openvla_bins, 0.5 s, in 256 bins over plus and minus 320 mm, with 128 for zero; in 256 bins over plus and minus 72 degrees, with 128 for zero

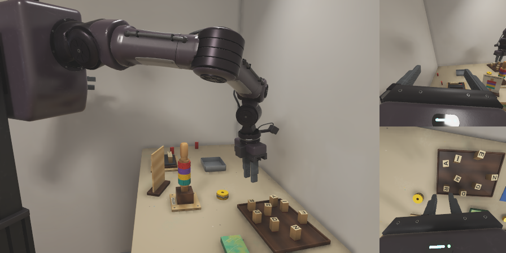R 198 161 847, 9 96 27, 38 22 -90, 29. L -438 -195 1171, 95 0 30, 27 45 -85, 110. Base. Camera 475, 0 -97 -23

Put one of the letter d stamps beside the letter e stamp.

146 148 90 126 152 142 67 128 128 128 128 128 128 255 128 128 128
